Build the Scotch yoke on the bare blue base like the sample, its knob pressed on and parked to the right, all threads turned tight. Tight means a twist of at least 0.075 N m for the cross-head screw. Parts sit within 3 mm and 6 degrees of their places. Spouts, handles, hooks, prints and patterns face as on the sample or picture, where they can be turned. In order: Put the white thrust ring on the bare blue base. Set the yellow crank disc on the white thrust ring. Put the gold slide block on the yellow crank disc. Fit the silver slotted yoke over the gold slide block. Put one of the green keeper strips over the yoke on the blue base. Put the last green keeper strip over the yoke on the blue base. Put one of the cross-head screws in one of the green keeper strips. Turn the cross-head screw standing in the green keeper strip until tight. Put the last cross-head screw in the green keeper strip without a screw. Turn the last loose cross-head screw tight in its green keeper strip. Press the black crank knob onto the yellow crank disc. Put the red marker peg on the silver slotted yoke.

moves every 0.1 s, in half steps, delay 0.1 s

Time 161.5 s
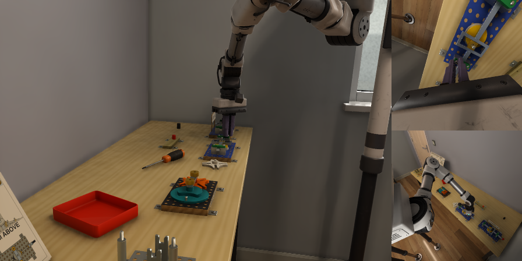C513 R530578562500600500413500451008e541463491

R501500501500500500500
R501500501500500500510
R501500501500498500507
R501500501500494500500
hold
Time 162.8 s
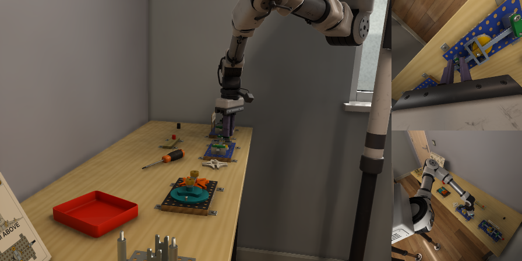C513 R530578562500600500449500414015e542467488

R500500500500384500500
R500500500500384500500
R500500500501386501500e510532481
R500500500501386501500
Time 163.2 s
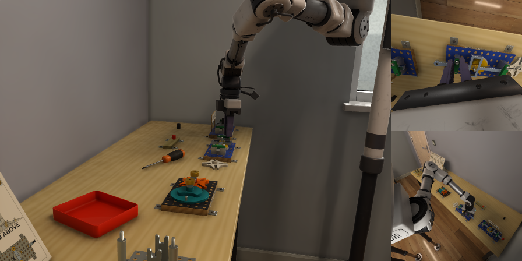C513 R530577562500600500529500404015e543471486

R500500500501384501500
R500500500500384500500
R500500500500386500500
R500500500500386500500
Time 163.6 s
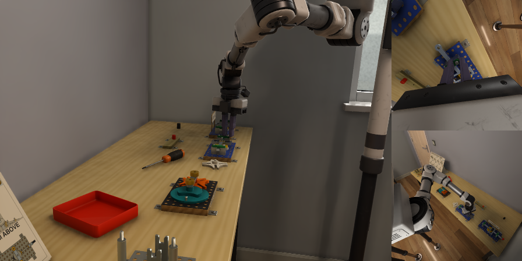C513 R530577562500600500590500456015e545478482

R500500500501384501500e512536484
R500500500500384503500
R501502499499386501500
R500502500500386500500
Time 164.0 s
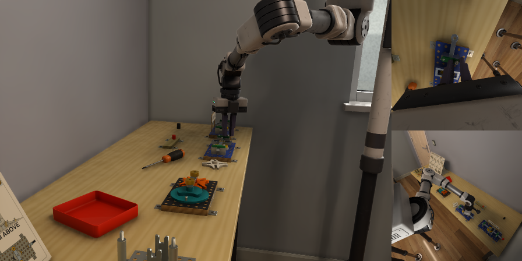C513 R530577562500600500593500537015e547484479

R500500500501384501500
R500500500501384501500e517546488
R500500500500386500500
R500500500500386500500
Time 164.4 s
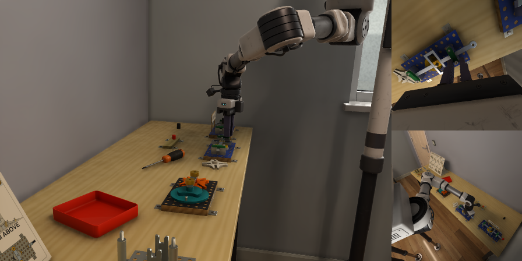C513 R530577562500600500535500594015e550492477

R500500500499384501500
R500500500500384503500
R500500500501386501500
R500500500500386500500e520552497
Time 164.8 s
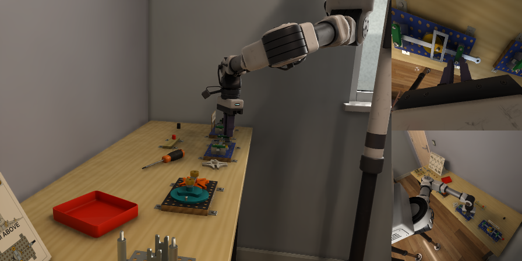C513 R530577562500600500455500589015e553501476

R500502500500392500500
R501502501500430500500
R500500500
R500500500500496500500
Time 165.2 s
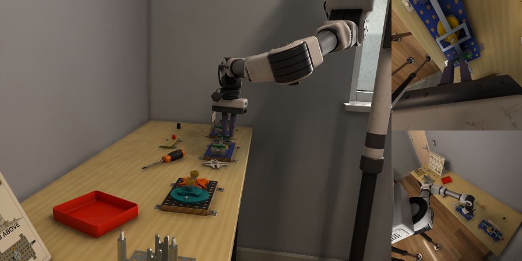C513 R530577562500600500409500541015e557510475

hold
hold
R500500500500504500485
hold
R501500501500504500500
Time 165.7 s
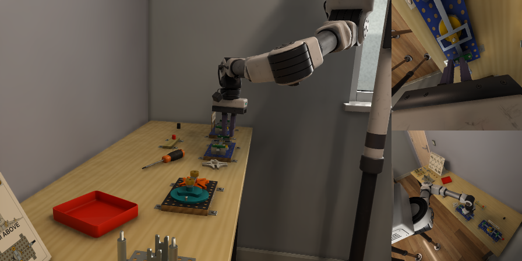C513 R530577562500600500407500538015e557510475

R501500501500506500500
R501502501500506500500
R501502501500512500500
R501502501499548499500
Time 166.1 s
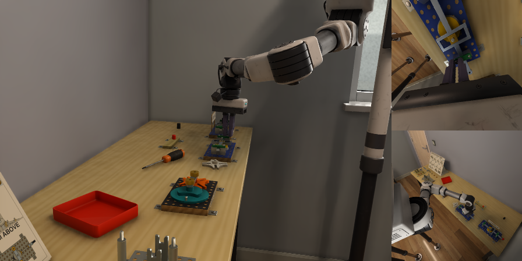C513 R530577562500600500409500541008e556510475

R501502501499590499500
R500502500499612499500
R500502500500616497500
R500502500500614497500e485460504
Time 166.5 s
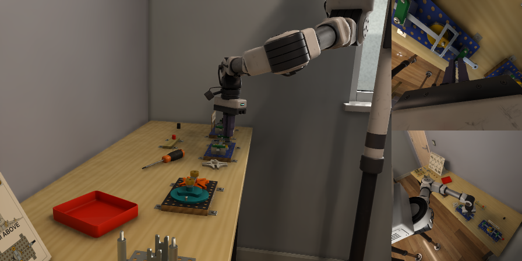C513 R530577562500600500442500582008e554503476

R501502501499614499500
R501502501500616500500
R500502503500616500500
R500502503499616499500
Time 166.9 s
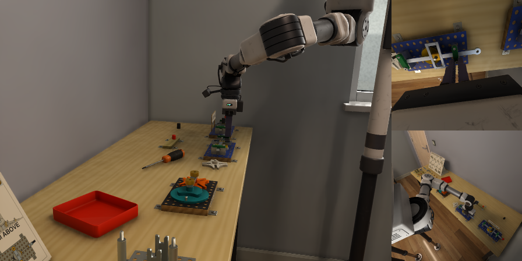C513 R530577562500600500521500598008e550494477

R500502503499616499500
R500502503500616500500e487468513
R500502503500616500500
R500502503499616499500
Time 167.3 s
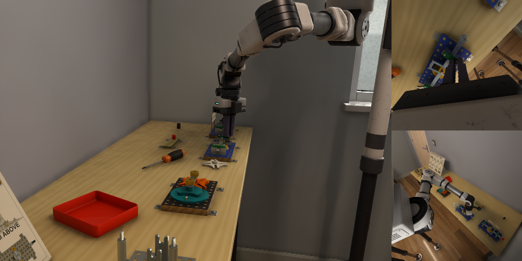C513 R530577562500600500586500551008e548485479

R500502503499616499500
R500502503500618500500e490470513
R501502504500616500500
R501502504499616499500
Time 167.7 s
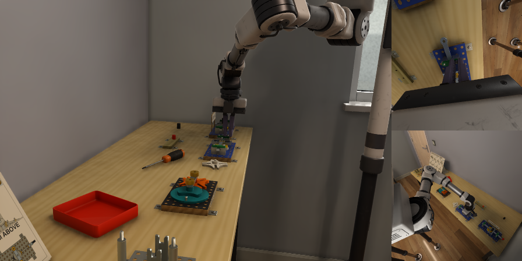C513 R530578562500600500596500471008e545478482

R501502504499616499500
R503502503499616499500e493478510
R503502503500616497500
R503502503500616497500
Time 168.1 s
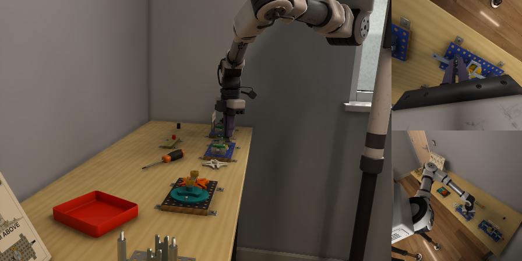C513 R530578562500600500543500410008e544472485

R503502503499616499500
R503500503499616499500
R501500501499618499500
R501500501499618499500
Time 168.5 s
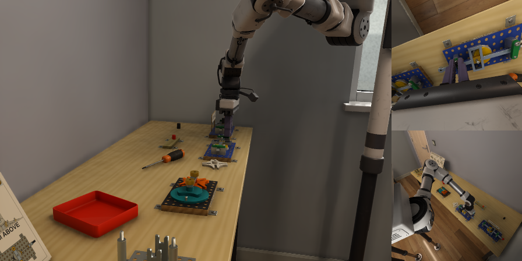C513 R530578562500600500463500407008e542467488

R501500501500608500500
R501500501500570500500
hold
R501500501499506501500
